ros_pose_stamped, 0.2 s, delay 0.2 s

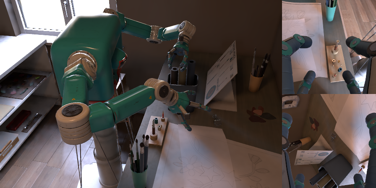R 459 -326 371, 61 36 -70, -78 43 -46, 126, tips 0 -73 123, 72 0 123, 0 73 123, -72 0 123. L 409 33 362, -26 -78 -57, -75 -21 63, 69, tips 0 41 123, 41 0 123, 0 -41 123, -41 0 123. Base. Camera 353 -1132 1031, -9 81 -59, 100 8 -4
right_pose: {position: {x: 0.4585, y: -0.3259, z: 0.3710}, orientation: {x: -0.532, y: 0.754, z: -0.031, w: 0.384}}
right_gripper: {position: 0.1261}
right_thumb: {thumb_x: 0.0000, thumb_y: -0.0727, thumb_z: 0.1232}
right_index: {index_x: 0.0724, index_y: 0.0000, index_z: 0.1233}
right_middle: {middle_x: 0.0000, middle_y: 0.0726, middle_z: 0.1233}
right_ring: {ring_x: -0.0723, ring_y: 0.0000, ring_z: 0.1232}
left_pose: {position: {x: 0.4088, y: 0.0326, z: 0.3622}, orientation: {x: 0.772, y: -0.433, z: 0.085, w: 0.457}}
left_gripper: {position: 0.0691}
left_thumb: {thumb_x: 0.0000, thumb_y: 0.0414, thumb_z: 0.1232}
left_index: {index_x: 0.0411, index_y: 0.0000, index_z: 0.1228}
left_middle: {middle_x: 0.0000, middle_y: -0.0412, middle_z: 0.1228}
left_ring: {ring_x: -0.0411, ring_y: 0.0000, ring_z: 0.1228}
base: {forward: 0.0000, left: 0.0000, turn_left: 0.000}

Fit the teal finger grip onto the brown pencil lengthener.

right_pose: {position: {x: 0.4583, y: -0.3261, z: 0.3710}, orientation: {x: -0.532, y: 0.754, z: -0.031, w: 0.384}}
right_thumb: {thumb_x: 0.0000, thumb_y: -0.0725, thumb_z: 0.1232}
right_index: {index_x: 0.0723, index_y: 0.0000, index_z: 0.1233}
right_middle: {middle_x: 0.0000, middle_y: 0.0734, middle_z: 0.1238}
right_ring: {ring_x: -0.0724, ring_y: 0.0000, ring_z: 0.1232}
left_pose: {position: {x: 0.3497, y: -0.0676, z: 0.3106}, orientation: {x: 0.839, y: -0.450, z: -0.003, w: 0.305}}
left_gripper: {position: 0.0699}
left_thumb: {thumb_x: 0.0000, thumb_y: 0.0421, thumb_z: 0.1229}
left_index: {index_x: 0.0415, index_y: 0.0000, index_z: 0.1228}
left_middle: {middle_x: 0.0000, middle_y: -0.0415, middle_z: 0.1228}
left_ring: {ring_x: -0.0415, ring_y: 0.0000, ring_z: 0.1228}
base: {forward: 0.0002, left: 0.0000, turn_left: 0.000}
